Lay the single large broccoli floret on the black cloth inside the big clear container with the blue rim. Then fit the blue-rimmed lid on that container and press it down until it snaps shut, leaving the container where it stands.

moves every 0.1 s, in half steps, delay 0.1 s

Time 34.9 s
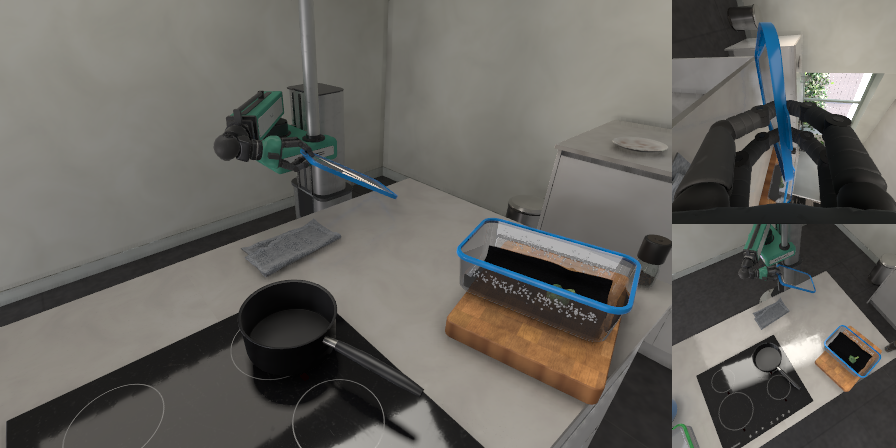C530 R476600534591525533524403508000t519491643i518506644m482508646r482493644e423583539

R500468500e502464500
R500480500500500500500t500514493r500530482e500480498
hold
hold
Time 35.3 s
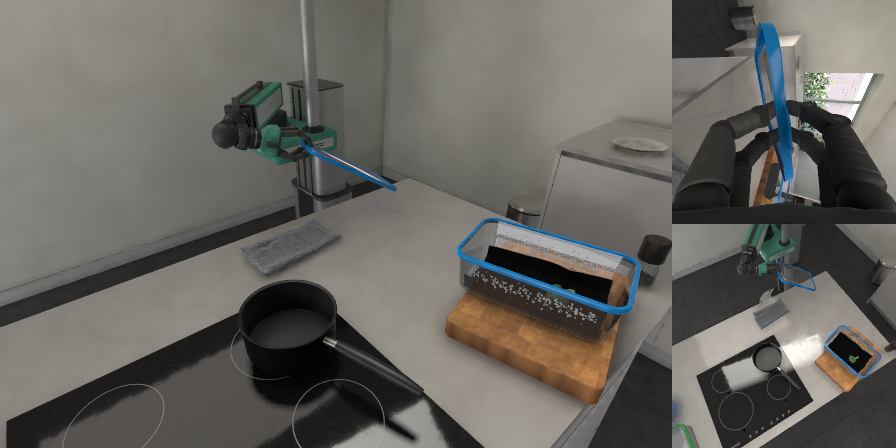C530 R476594534591526533525404509000t519491643i518506644m482508646r482493644e423578539

hold
hold
R517492485502504496500
R534486466502510492500m500467478
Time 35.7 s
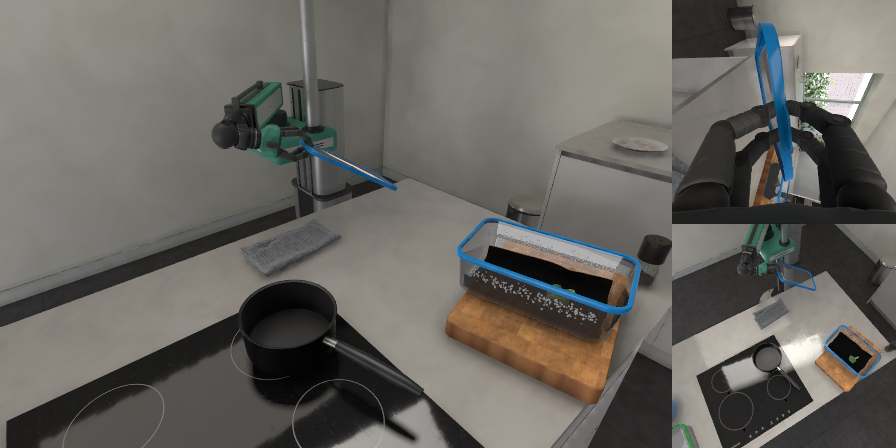C530 R477594534591526532524403509000t518491643i518506644m482508646r482493644e424578538

R549480451503514490500
R559474442505518488500
R562474438503520486500
R562474438503520486500
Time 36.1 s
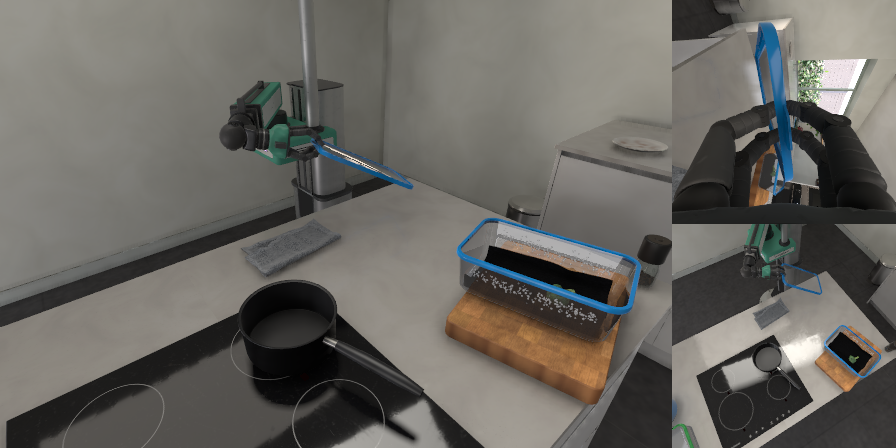C530 R489590522596518522518402504000t518491643i518506644m482508646r482493644e431578533

R562474438503520488500
R562474436503520488500
R560474436503520488500
R560476436501520488500
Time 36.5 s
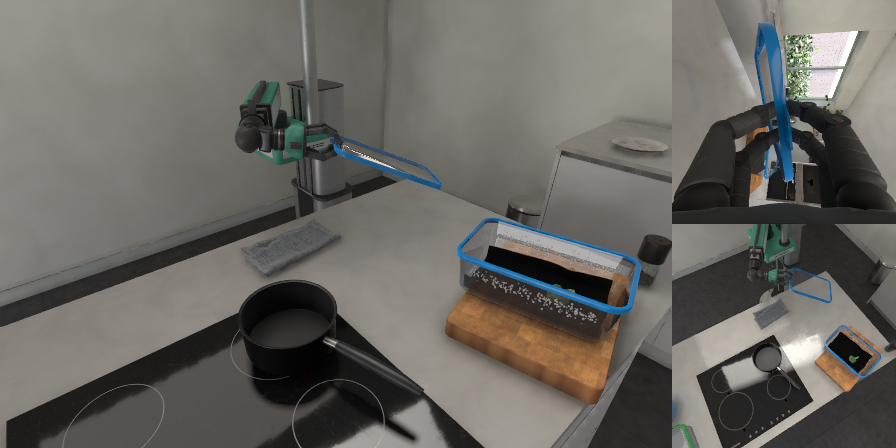C530 R503584508599510508510400499000t518491643i518506644m482508646r482493644e441578527

R562478436501520488500t500513494m500467477
R564480436501520490500
R564482436501522490500
R562484436502522492500
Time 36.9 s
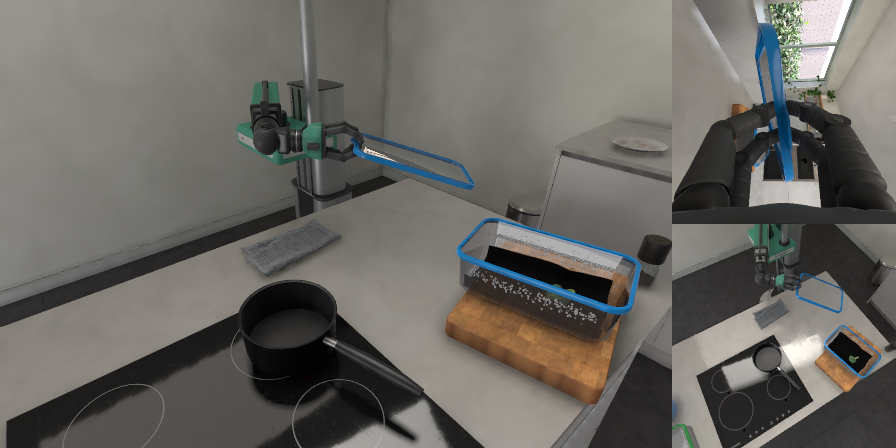C530 R517580493600502494502400497000t518491643i518506644m482508646r482493644e453578521

R562486434500520492500
R564488434500520494500
R564492436502520496500
R564494436502520496500
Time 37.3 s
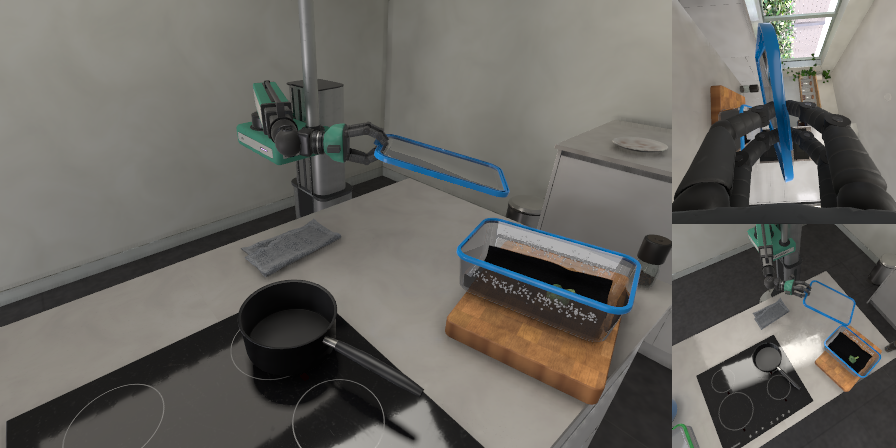C530 R532577478598498479497400496000t518491643i518506644m482508646r482493644e467578515

R564494434500520496500i500472483m500466476
R564498434500520498500
R564500436502520500500
R564502436502520500500
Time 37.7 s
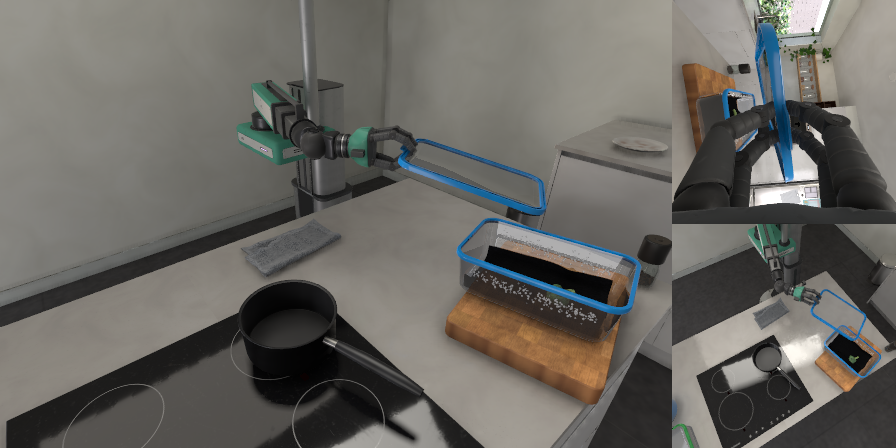C530 R546577463593497464495400496000t518491643i518506645m482508646r482493644e482578508

R564502436502520500500
R566502436502520500500
R566502436502518500500
R564502434502514500500
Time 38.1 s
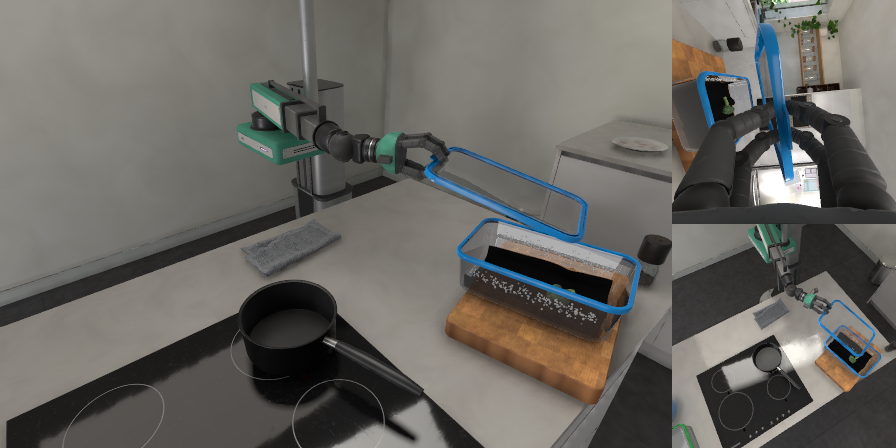C530 R561577449587499451495400495000t518491643i518506645m482508645r482493644e499578500

R564502434502512500500
R562504436500510500500
R551502449500506500500
R536500464502504500500
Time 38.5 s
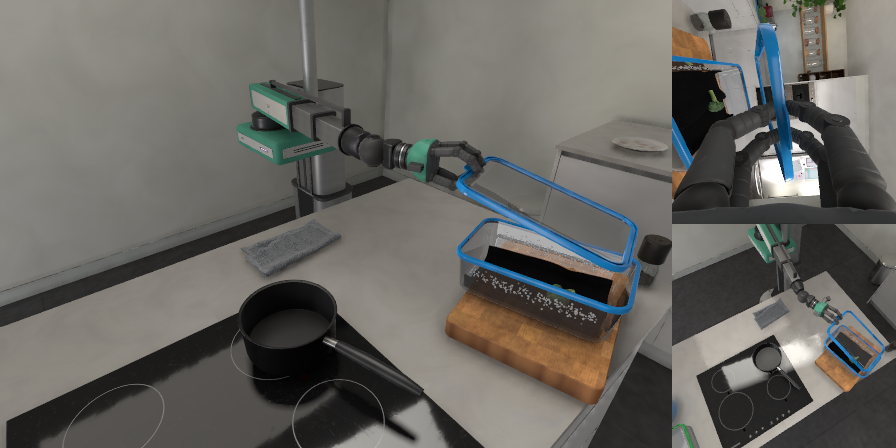C530 R575578434582499443495400494000t518491643i518506645m482508646r482493644e513579490

R517498483t500513494m500466475r500529482
R504498496
R498498500498500500500
hold
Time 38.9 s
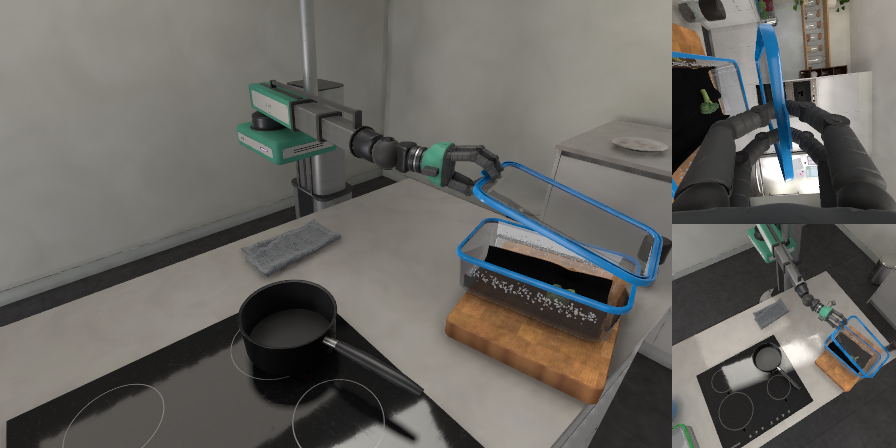C530 R579579431582500442495400493000t518490644i518505645m482507645r482493644e516578488

hold
hold
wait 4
R500504498502498502500
R500512496504496504500i499472482m499465474r499529483
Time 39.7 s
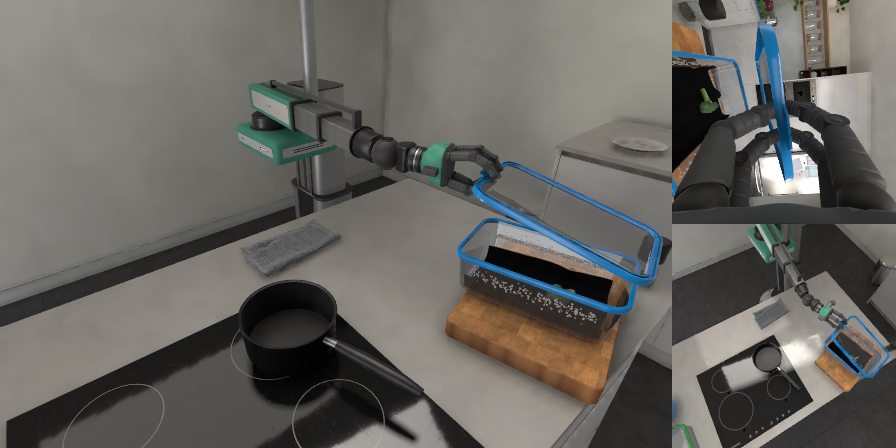C530 R579579431582501443496400493000t518490644i518505645m482507645r482493644e516578488

R504518494506496506500
R508520496506498506500
R508518496506500506500
R506514496504500506500
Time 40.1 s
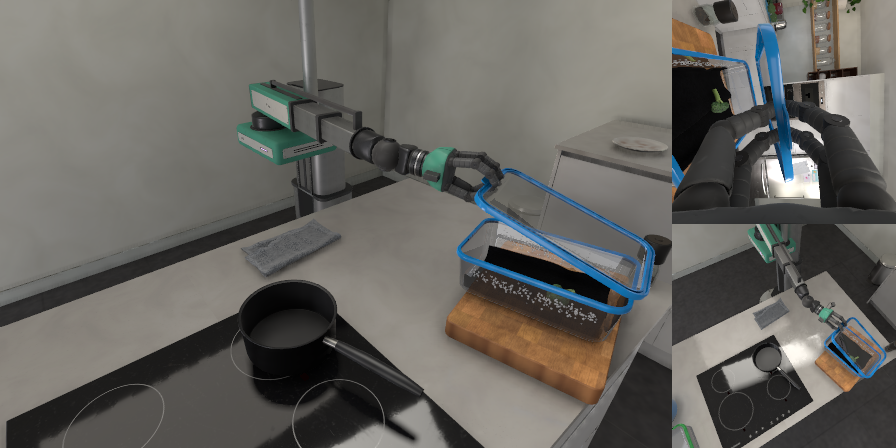C530 R580583429583508445501401488000t518490644i518505645m482507645r482493644e517578485

R502512498502500506500
R500510500502500504500
R496514502502500506500
R494522504505498510500
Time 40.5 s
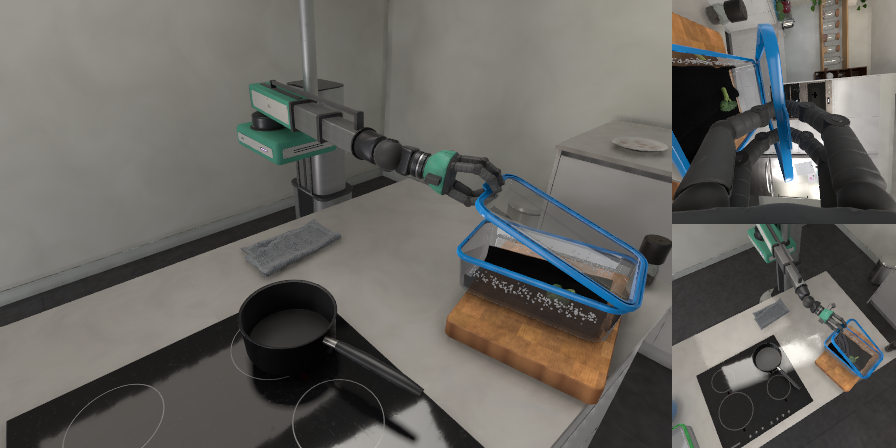C530 R580586429582513445506401485000t518490644i518505645m482507645r482493644e517578485

R490528507505496514500
R489534509505496518500
R490536509507498518500
R492538508507498518500i499474484r499529483
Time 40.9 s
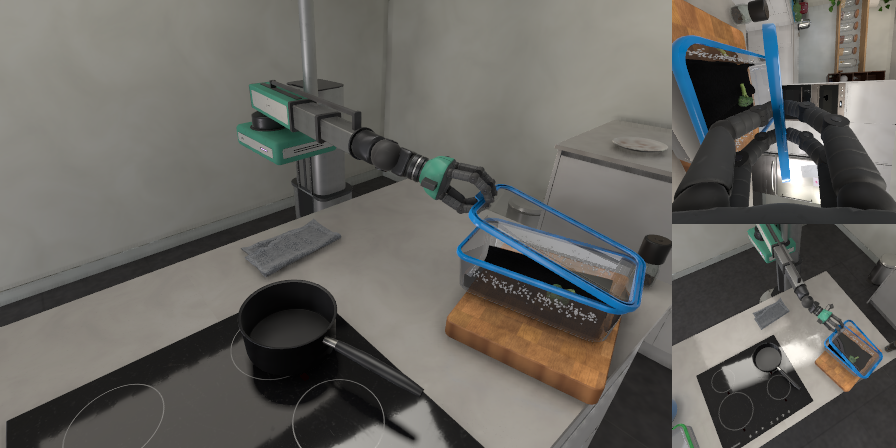C530 R578593431581525447517403482000t518488645i518504644m482506644r482492645e515578485

R492538506507496520500t501516492i499474484m499467476r499530482
R492538506509496517500
R494536506509498517500t500519491i499475485m499469478r499531482
R496536504509498517500
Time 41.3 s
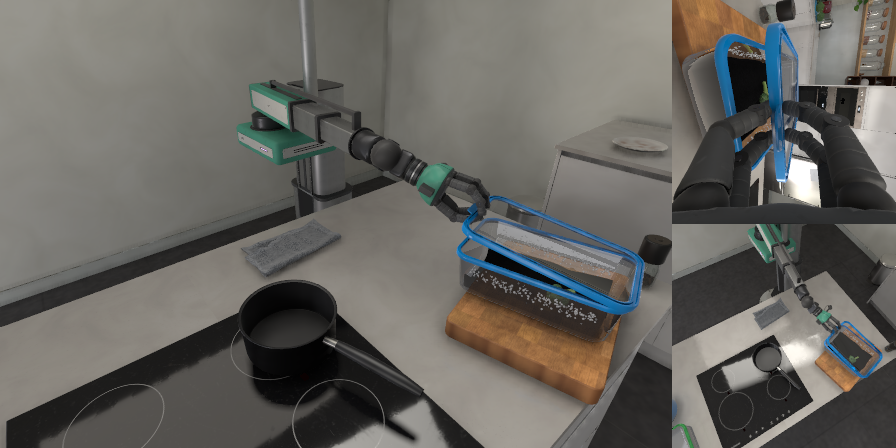C530 R576600432579536450528407478003t519486646i518504644m482506644r482492645e515578485

R498530504509498513500t500521489i499476486m499470479r499531481
R498524502507500512500
Ri499477487m499470480r499532480
Ri499478488m499471481r499533480
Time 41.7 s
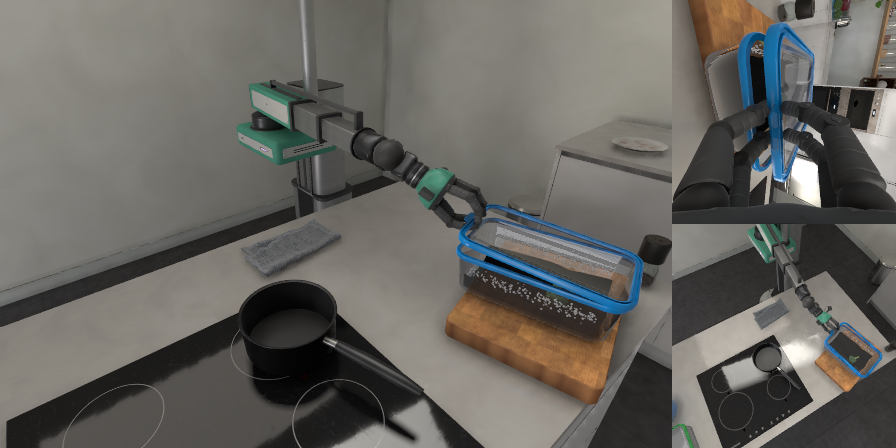C530 R576605433576544451536410475005t519483647i518504643m482505643r482490646e517578484

hold
hold
R502502496502502500500
R506496494500504496500t500524487i499478488m499472482r499534479
R510492493500506496500
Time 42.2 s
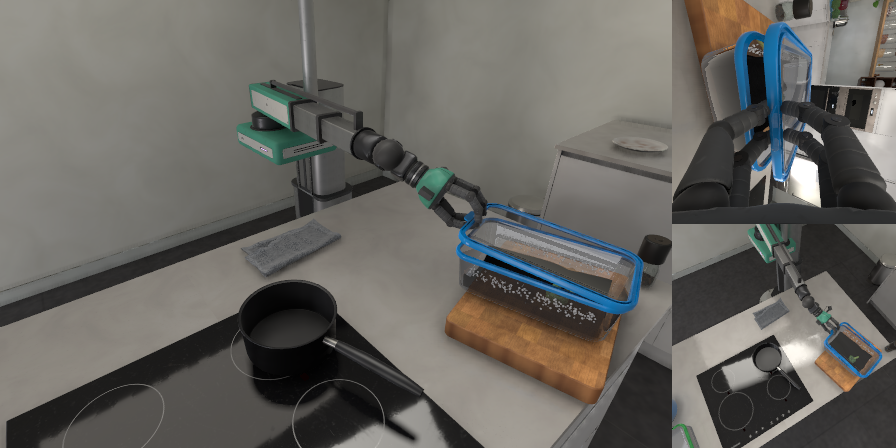C530 R576603432576541450533409476004t519484647i518504643m482505643r482491646e517578485

R508492494500506496500
R502496496500504498500
R498504500
R496514504504498506500
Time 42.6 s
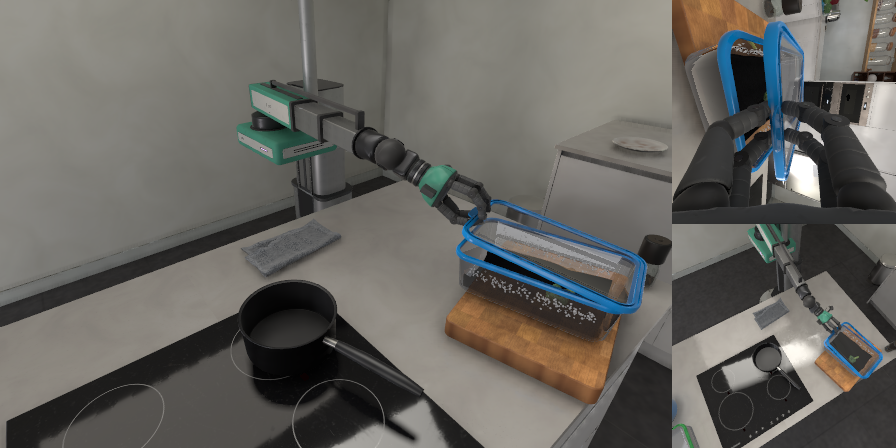C530 R577602432576538447530408476003t519485646i518504643m482505643r482491646e518578486

R494522504507498510500
R494522502507498510500
R496520502507496510500i499478489m499472482r499533479
R496518502
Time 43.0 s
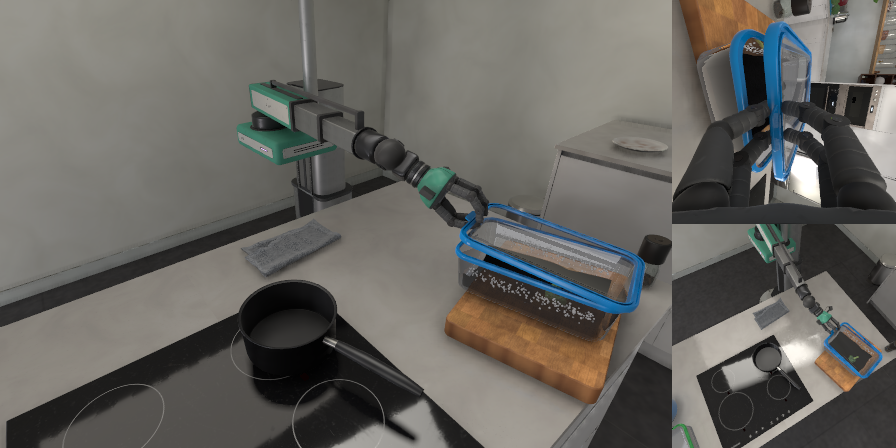C530 R576604432575542450534409475005t519484646i518504643m482506643r482491646e517578485

Rt500524487i499479489m499473483r499534478
hold
hold
R502502500502502500500
R504492500500502494500t500525487i499479490m499473484r499534478
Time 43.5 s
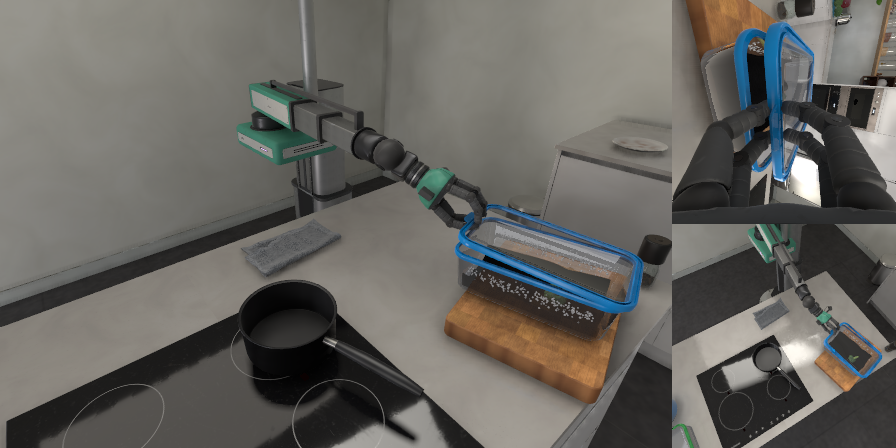C530 R576605433575543450535410475005t519484646i518504643m482506643r482491646e517578485

R504484500498504492500
R504480498495504490500
R504482498497504490500
R502486498498506492500i499478489m499472483r499533478
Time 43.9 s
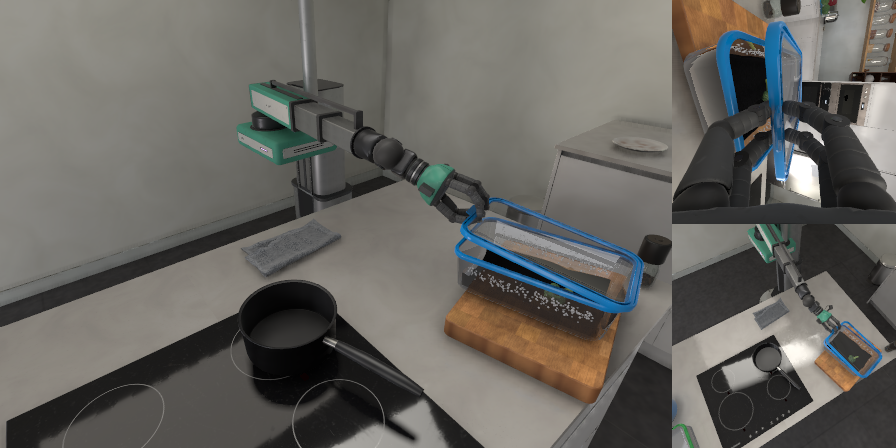C530 R577600432577535447527406478002t519487645i518505644m482506644r482492646e517578487

hold
R500500500
hold
hold
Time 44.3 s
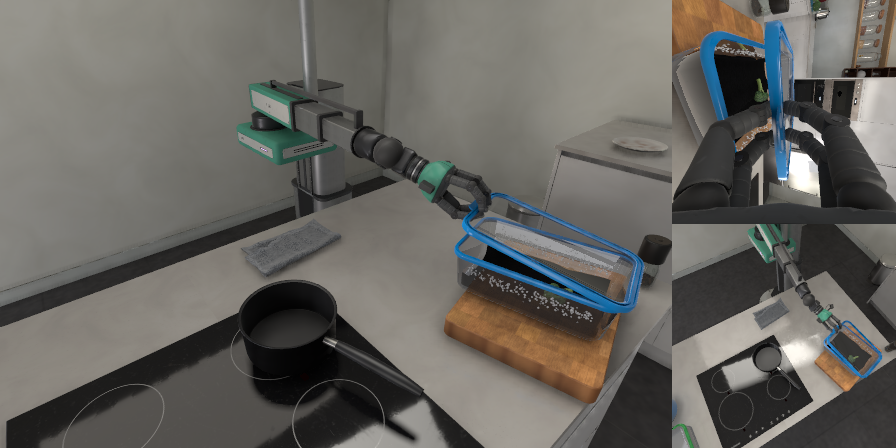C530 R577598432577532445523405478002t519487645i518505644m482506644r482492646e517578488

R498504500
R496506502502500502500
R496514504504500506500
R498522504505500510500
R498526502507500512500
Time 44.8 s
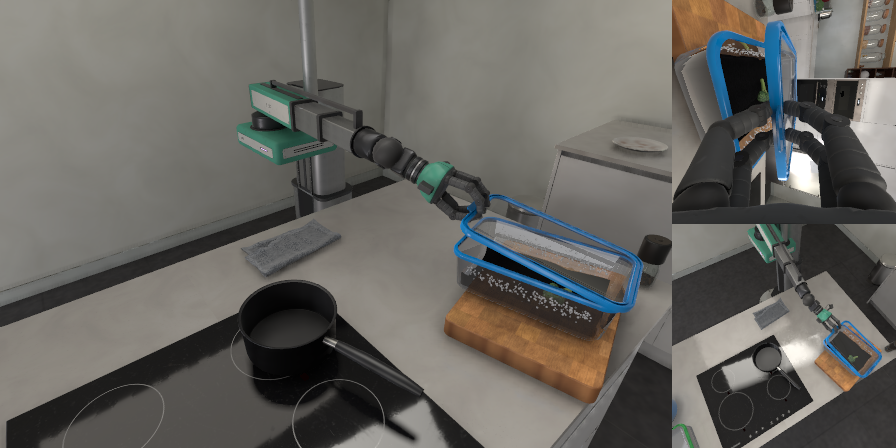C530 R576600433576535445527407477002t519487645i518505644m482506644r482492646e517578488

R498530502509498513500
R498530500509498513500
R498526500509500511500t500523487i499478490m499472484r499533478
R500518500
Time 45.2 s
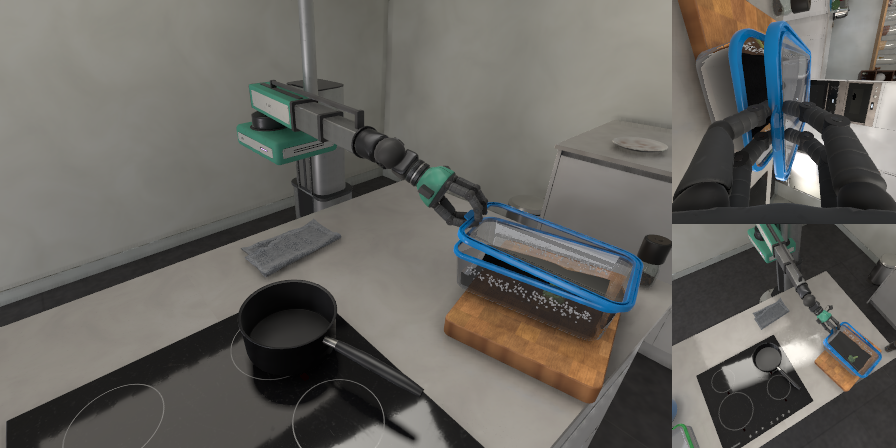C530 R576605433573543448534410473005t519484646i518505644m482506644r482491646e518578487

Rt500525486i499479490m499473484r499534476
R500512500
hold
Rt500519490i499484493m499479489r499527483
Rt500507497i500494498m500492497r500510495
Rt500499500i500501500m500501500r500499500
Rt500498500i500502500m500502500r500499500
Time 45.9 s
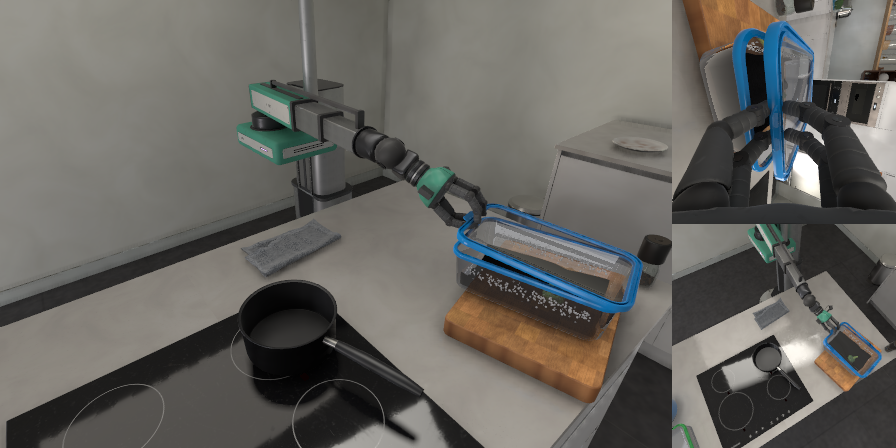C530 R576605433573544448534410473007t519482647i518505644m482506643r482489647e518578487

Rt500498500i500504501m500504501r500498500
Rt500498499i500505501m500504501r500498499
Rt500498499m500504501
hold
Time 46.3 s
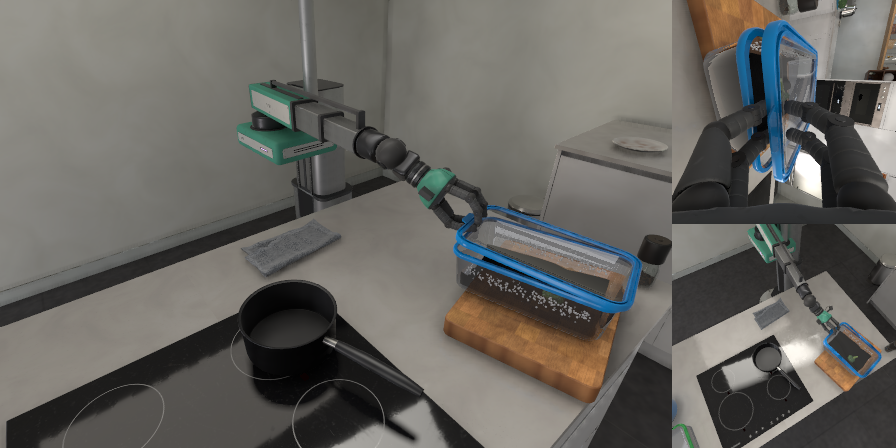C530 R576606433573545448535411472014t519479646i518509644m482510644r482487646e518578487

Rm500501500
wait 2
R492500504
R483500511
R471500522
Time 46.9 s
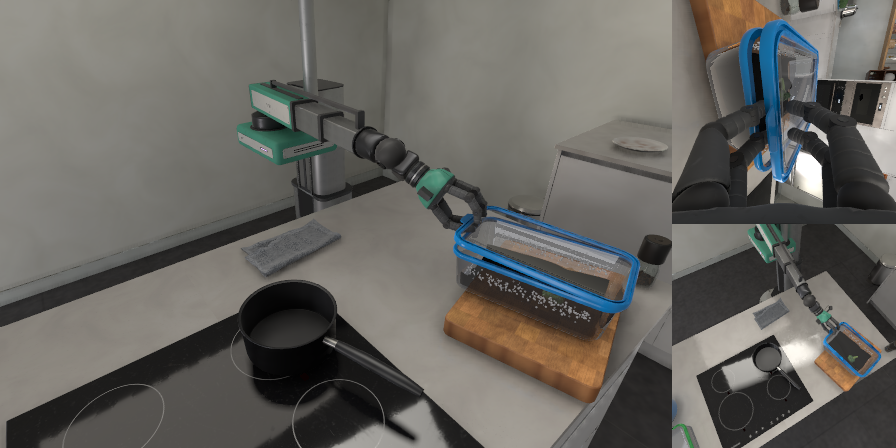C530 R574606434572546448536411471016t519479646i518510644m482511644r482486646e517578488

R466500530t500502500
R466500530t500503501r500501500
R470500526
R477500519t500502500r500502500
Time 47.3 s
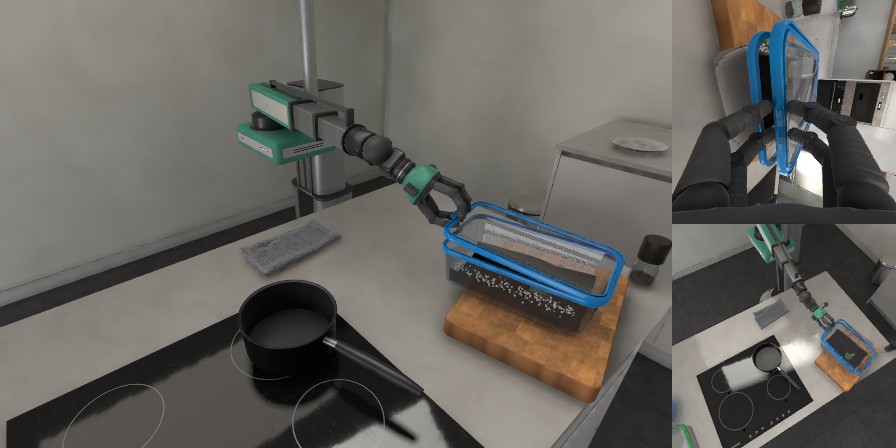C530 R567606440573546448535411471013t519481647i518510644m482512644r482485647e510578494

R485500515
R492500508r500502499
Rr500502499
hold
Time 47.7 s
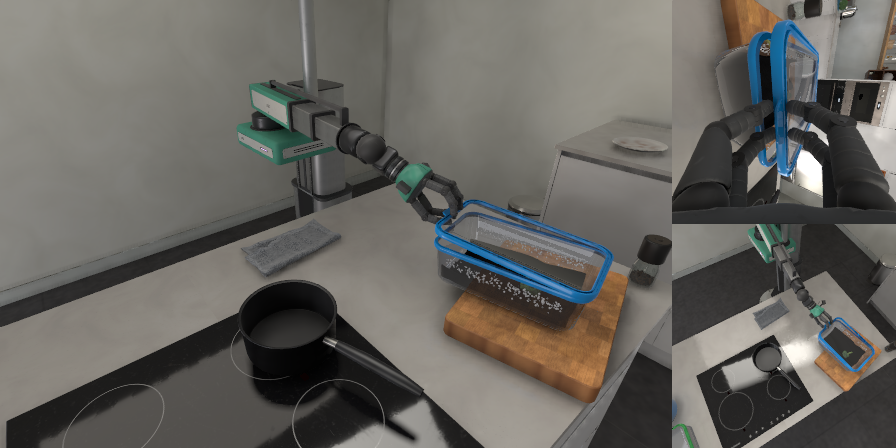C530 R564606443573545448535411471013t519482646i518510644m482512644r482486647e508578496

Rr500502499
hold
Rt500498500i500505500m500505500r500497499
Rt500493500i500513501m500513501r500488499
Rt500493500i500514502m500515502r500486499
Rt500494500m500510502r500487499
Ri500506501r500494500
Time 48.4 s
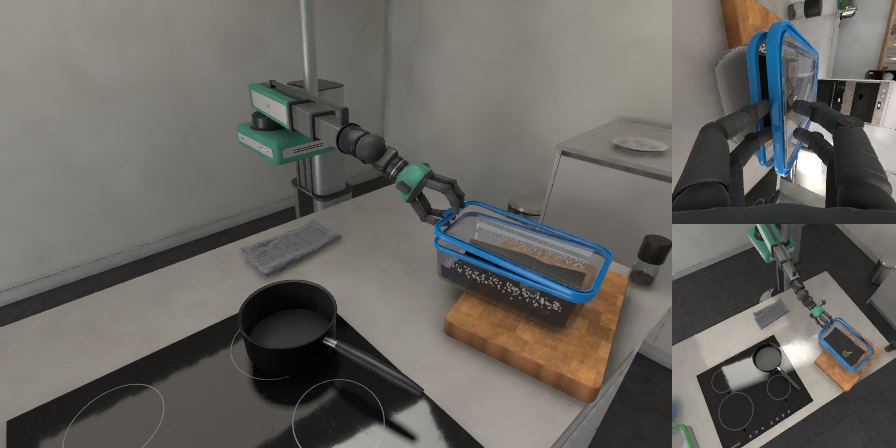C530 R564606442573545448535411471028t519476646i518520645m482521645r482477646e508578496

Rr500500501
hold
Rr500502501
hold
Rt499501500
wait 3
R494500506498500502500t500493500i500508500m500507500r500493500
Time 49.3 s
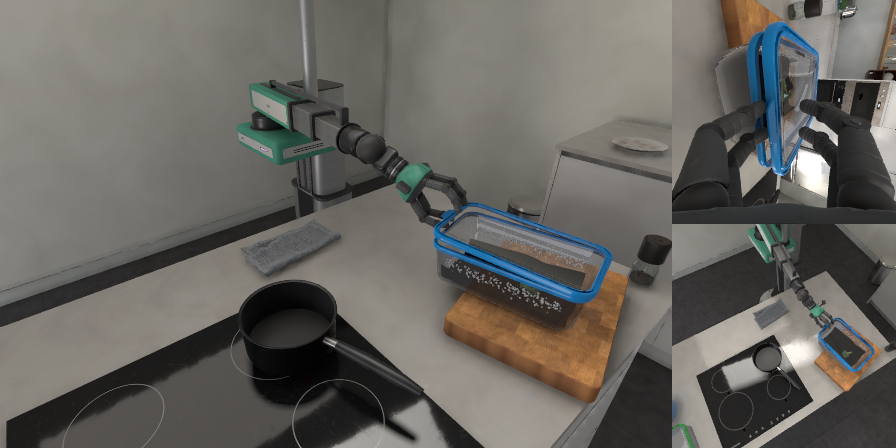C530 R564606443573545448535411471036t518474646i518526646m482526646r482474646e508578496

R489500511496502502500t501491500
R489506511498502506500
R492516508505504510500t500498500m500503500r500497500
R496524502509504511500t500501500i500501500r500499500
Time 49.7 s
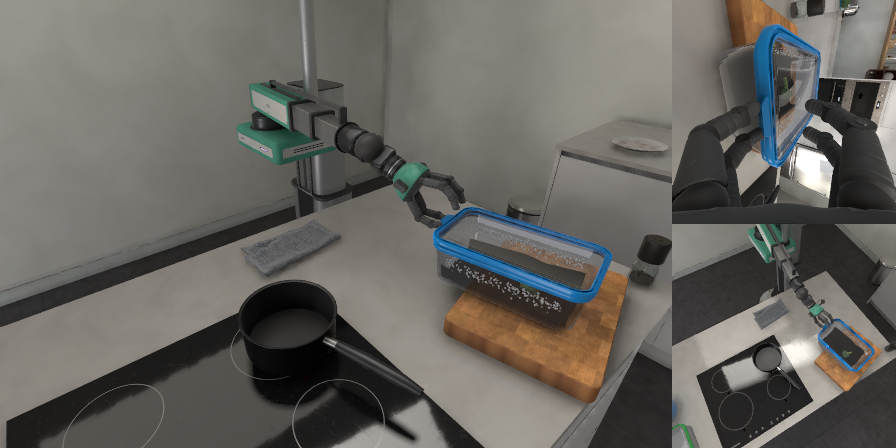C530 R562607444570547447538412472051t519465646i518533646m482532646r482467647e507578499

R502524496509504510500
R509520487506504508500
R513516485504504506500
R509508489504502504500
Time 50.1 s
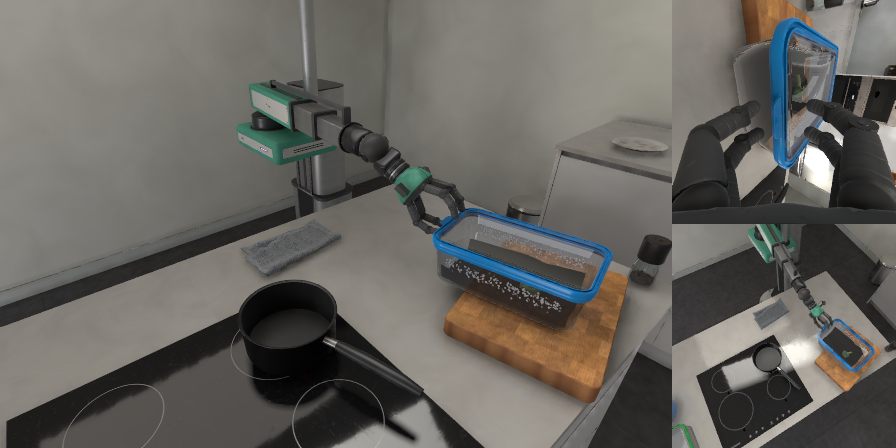C530 R563612443565555448543416466051t518467646i518533646m482532646r482467647e511578496

hold
hold
hold
hold
R506500496
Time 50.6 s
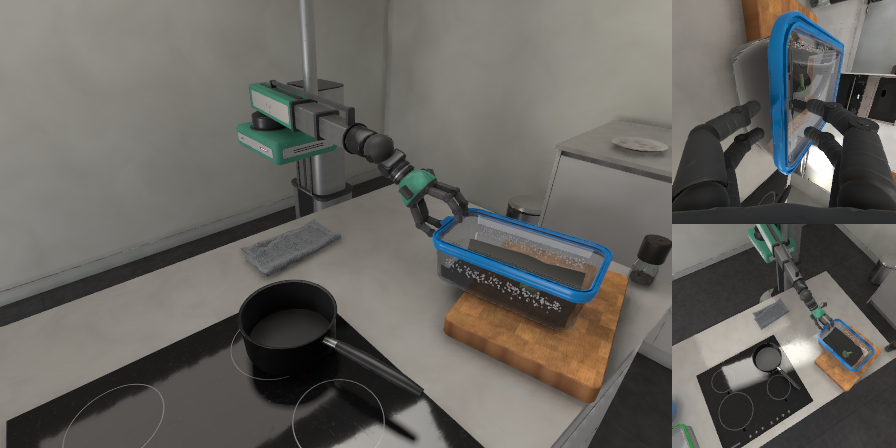C530 R564613442564556448544417465051t518467646i518533646m482532646r482467647e512578496

R511500489
R515500485
R517500485
R519498483
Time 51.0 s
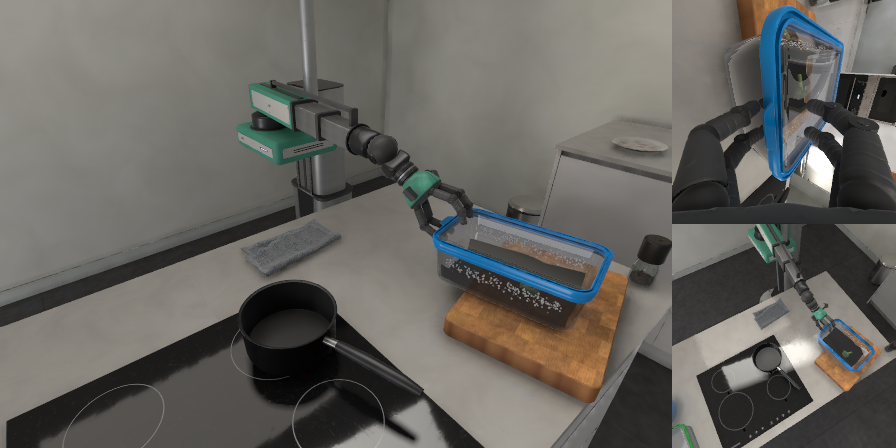C530 R567613439564556448544417464051t518467646i518533646m482532646r482466647e515578493

R523500481
R525500478r500501500
R525500480
R523498481
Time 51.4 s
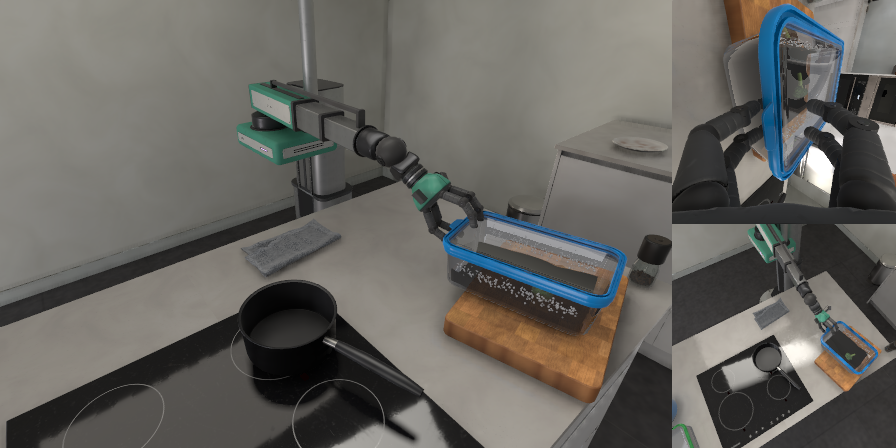C530 R571613436564556448544417464051t518467646i518533646m482532646r482466647e518578490

R519498485
R513500489
R510500491r500502500
hold
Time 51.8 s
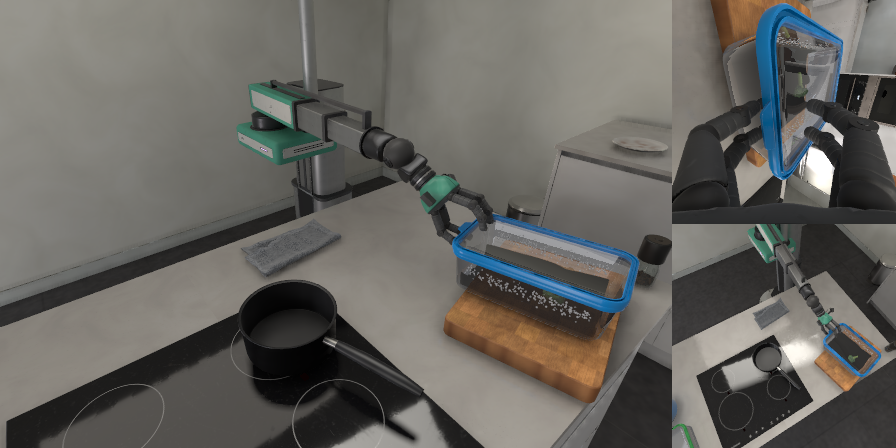C530 R575613432564556448544417464051t518467646i518533646m482532646r482466647e523578486

hold
hold
hold
Rr500500501
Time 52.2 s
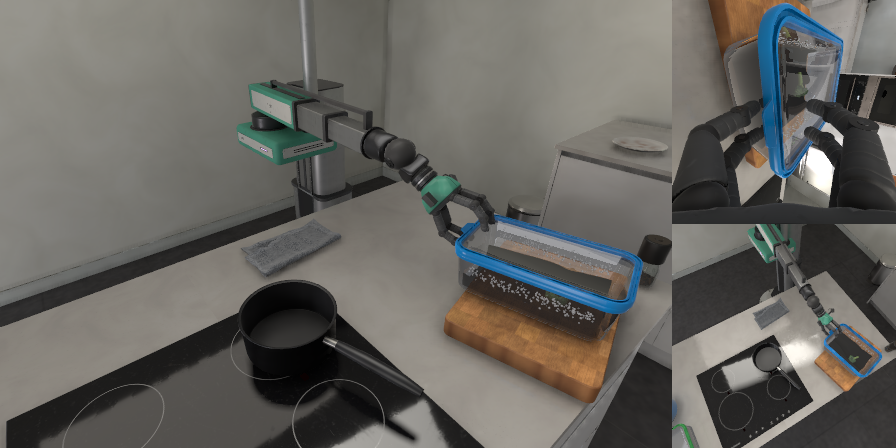C530 R575613432564556448544417464051t518467646i518533646m482532646r482468647e523578486

Rr500499500
hold
R496498506
R489498517
R484494531498502498500
R482488541496502496500
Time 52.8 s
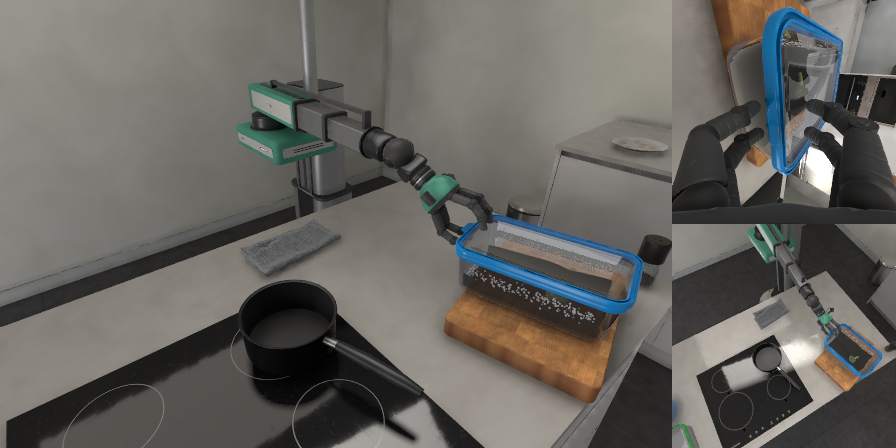C530 R574613435564556448543417465051t518467646i518533646m482532646r482467647e521578490

R491476551491502490500
R507460556485504483500
R533452552483506481500
R563452540483508481500
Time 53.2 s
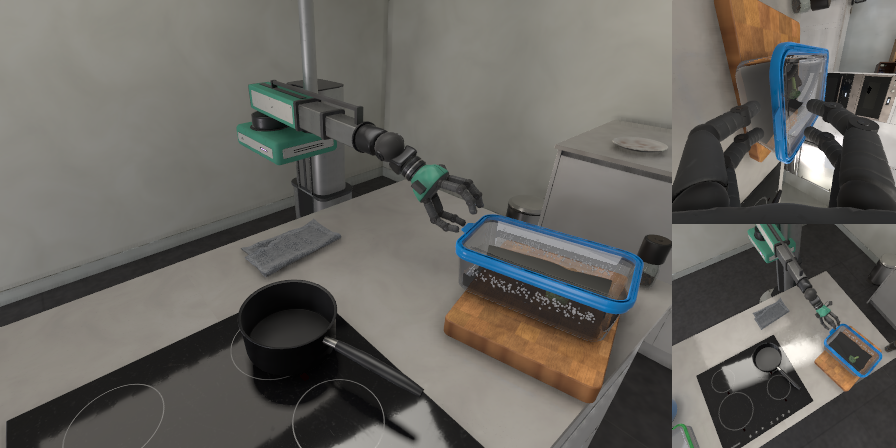C530 R574606446568545441534411471051t518467646i518533646m482533646r482467647e520578505

R588460525485508485500
R603474512491508490500
R610490499498508496500
R611500487500506500500
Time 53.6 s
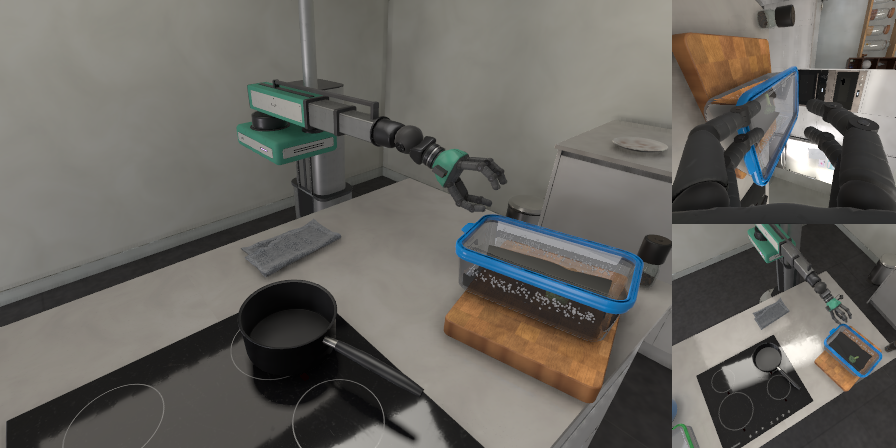C530 R594598451567533434524406477051t518467646i518533646m482533646r482467647e539578510

R607508476504506504500
R598518466508506506500
R584524459510506507500
R569526456511504509500
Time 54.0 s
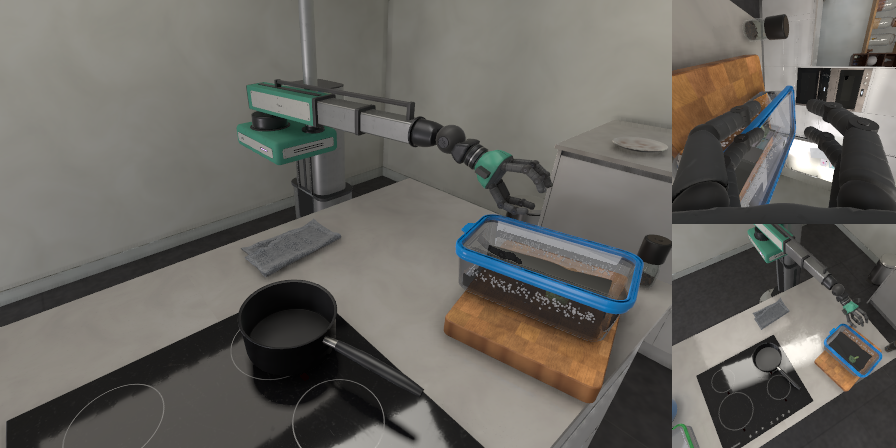C530 R617601445563537432525407473051t518467646i518533646m482533646r482467647e563578503

R553522457509502510500
R538516464506502508500
R520510471504502504500
R507506480
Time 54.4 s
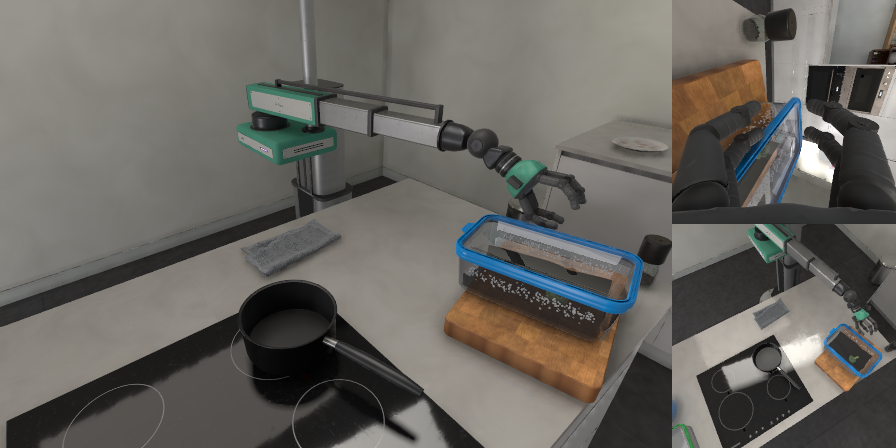C530 R627606437559544433530410467051t518467646i518533646m482533646r482467647e573578496

R497502486502500500500
R493500490
R494500492
R494500492
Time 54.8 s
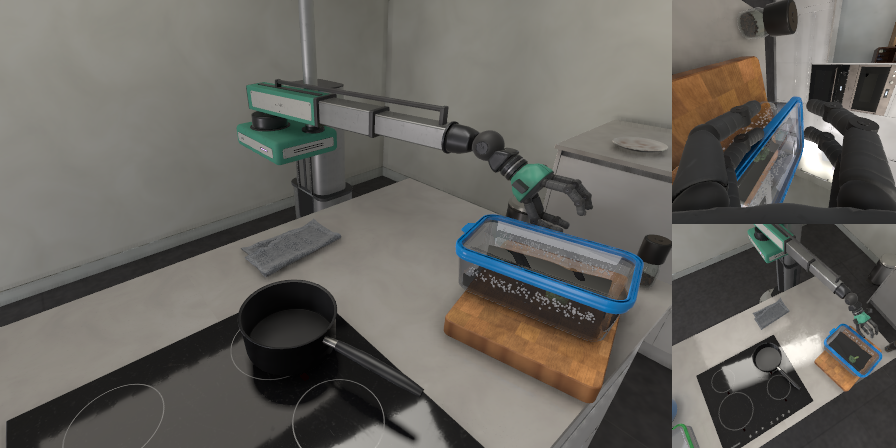C530 R627606433559546433530411466051t518467646i518533646m482533646r482467647e573578492

R494500492
R496500494
R498500496
hold
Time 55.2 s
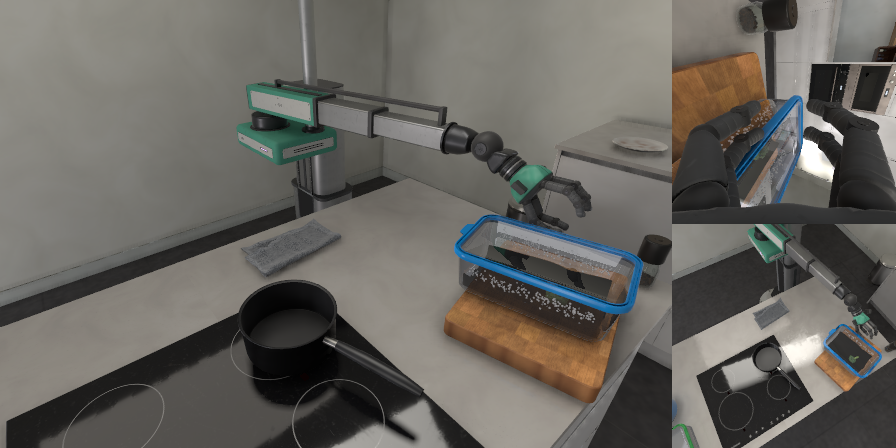C530 R626606432559546433530411466051t518467646i518533646m482533646r482467647e572578491

R498500498r500501500
hold
hold
hold
R502496506498500500500
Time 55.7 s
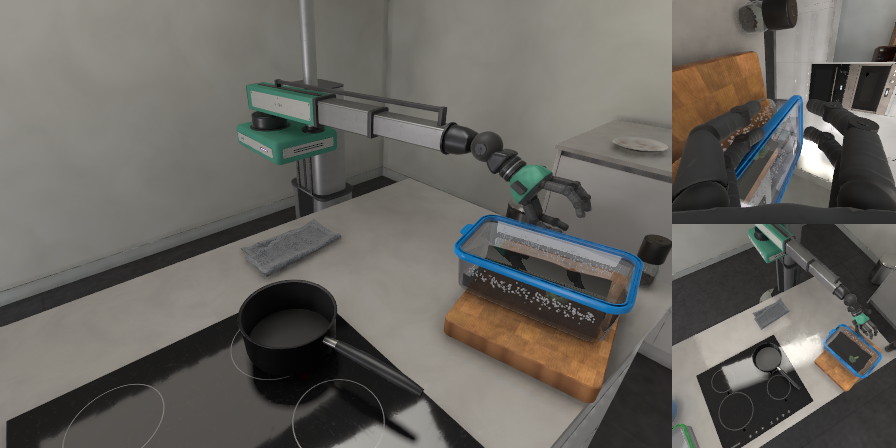C530 R626606432559546433530411466051t518467646i518533646m482533646r482467647e572578490

R505494510496500498500
R504494508
hold
hold
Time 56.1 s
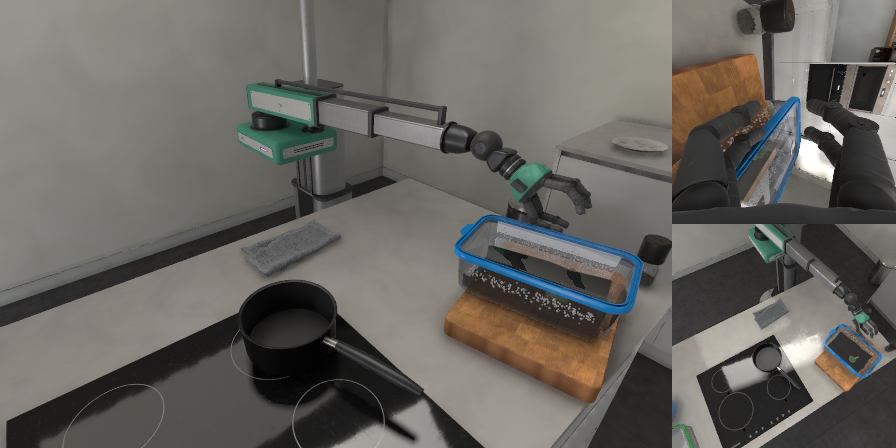C530 R627605433559544432529410467051t518467646i518533646m482533646r482467647e573578492

hold
R500492500e500492500
R500478500e500478500
R500462500e500464500
R500452500e498458500
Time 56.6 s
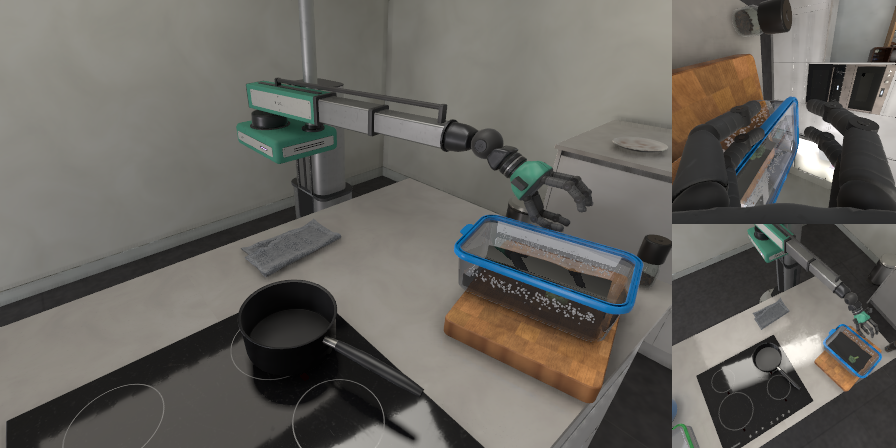C530 R627603433559544433529410467051t518467646i518533646m482533646r482467647e573576492

R500444500e496456502
R500446500e498456502
R500450500e498458500
R500450500e500458500
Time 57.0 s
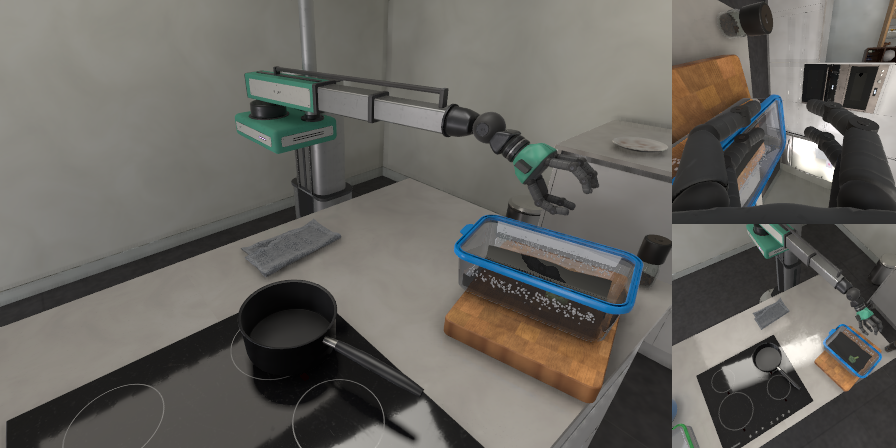C530 R627592433560543432528410468051t518467646i518533646m482533646r482467647e572566492

R500452500e500458500
R500454500e500458500
R500460500e502458498
R500472500e502466498
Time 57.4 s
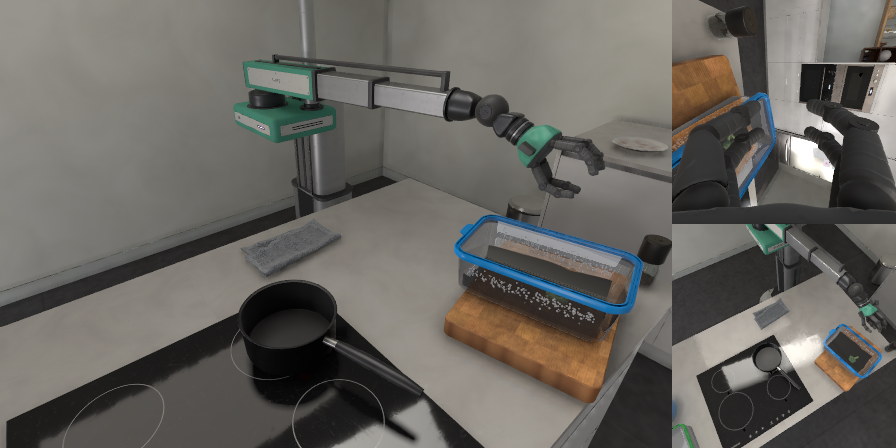C530 R627581433560543432529410468051t518467646i518533646m482533646r482467647e572554492

R500488500e502484498
hold
hold
hold
